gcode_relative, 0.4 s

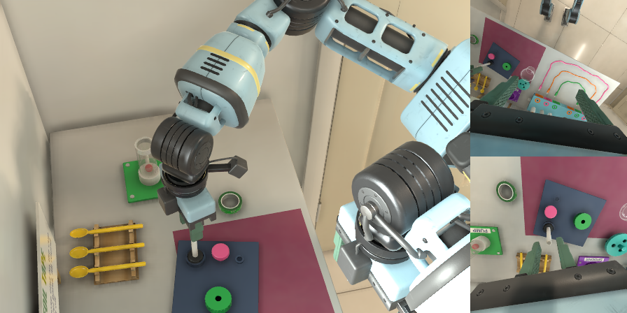R 539 -344 118, 0 2 -100, -6 100 2, 30. L 432 -17 367, 0 0 -100, 0 100 0, 110. Base. Camera 724 257 1087, -25 -57 -78, -91 41 -1

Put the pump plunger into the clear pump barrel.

T1 G91 G1 X-0.9 Y-0.2 Z-22.9
